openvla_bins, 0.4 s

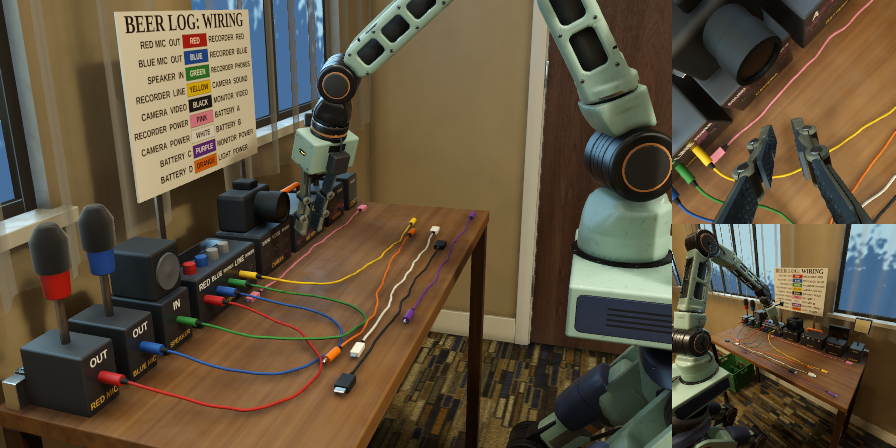R -48 -6 1233, -19 82 54, 79 -20 58, 22. Base. Camera 480, -3 -95 -30

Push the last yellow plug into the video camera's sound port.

184 103 200 131 192 147 40 128 128 128
